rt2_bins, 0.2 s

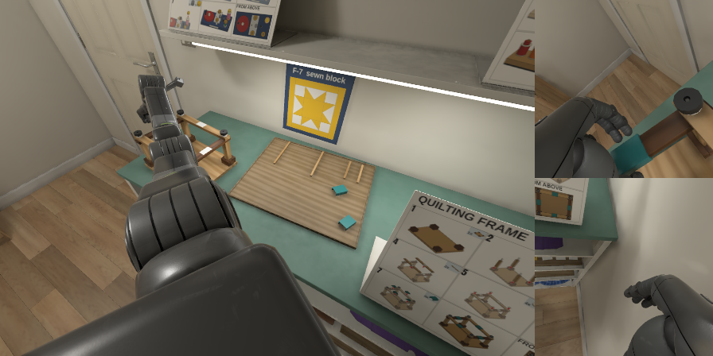R 277 -376 204, -25 4 -97, 95 -16 -26, 96, tips 15 -12 123, 21 106 124, 4 106 125, -13 107 122, -28 104 102. L 7 932 142, 3 3 -100, 39 -92 -1, 44, tips 15 -16 124, 24 -74 125, 6 -75 125, -10 -42 59, -22 -41 53. Base. Head 62 46. Camera 28 73 618, 32 61 -72, 88 -47 0

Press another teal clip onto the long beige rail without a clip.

0 128 128 128 128 128 128 0 128 128 128 128 128 128 128 128 128 128 128 128 128 128 128 128 128 130 128 128 128 137 128 127 128 128 128 128 128 128 128 128 128 130 128 128 129 128 128 128 128 128
